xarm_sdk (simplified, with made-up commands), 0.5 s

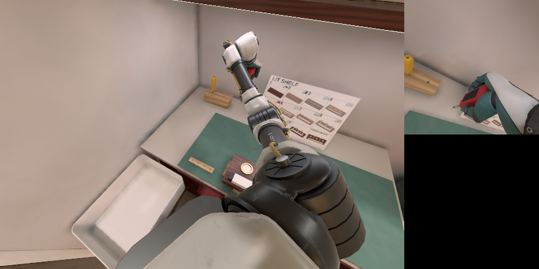R 467 -660 283, 0 0 -100, 24 -97 0, 34, tips 16 23 124, 21 72 125, 4 73 125, -12 71 122, -28 87 110. Base. Head -38 52. Camera 56 -55 711, 48 -37 -79, -61 -79 0
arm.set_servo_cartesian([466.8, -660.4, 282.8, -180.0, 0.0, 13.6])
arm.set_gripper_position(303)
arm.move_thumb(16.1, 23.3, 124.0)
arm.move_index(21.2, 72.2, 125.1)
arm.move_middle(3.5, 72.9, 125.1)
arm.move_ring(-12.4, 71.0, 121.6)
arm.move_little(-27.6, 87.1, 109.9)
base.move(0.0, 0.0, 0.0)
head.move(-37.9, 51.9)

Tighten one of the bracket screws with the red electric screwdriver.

arm.set_servo_cartesian([466.6, -659.9, 284.0, -180.0, 0.0, 13.6])
arm.set_gripper_position(170)
arm.move_thumb(15.7, 64.4, 106.0)
arm.move_index(20.2, 47.1, 117.1)
arm.move_middle(4.5, 58.1, 120.2)
arm.move_ring(-12.1, 65.3, 120.0)
arm.move_little(-27.7, 87.4, 110.1)
base.move(-69.3, 74.2, -16.9)
head.move(-37.8, 52.0)
